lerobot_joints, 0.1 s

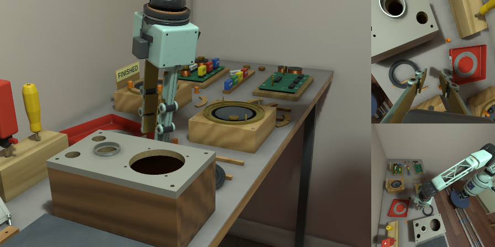R joints -13 60 57 -6 53 -43, 1085 220 939, 17 -4 -98, 84 -51 17, 46. Torso joints 143. Camera 614 1003 1316, 42 -83 -38, -90 -45 -2
{"j1.pos": -13.2, "j2.pos": 60.5, "j3.pos": 57.5, "j4.pos": -5.7, "j5.pos": 53.0, "j6.pos": -42.8, "grip.pos": 26, "t1.pos": 143.2}

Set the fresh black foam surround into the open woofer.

{"j1.pos": -14.2, "j2.pos": 59.8, "j3.pos": 58.9, "j4.pos": -5.9, "j5.pos": 56.0, "j6.pos": -50.0, "grip.pos": 26, "t1.pos": 143.2}
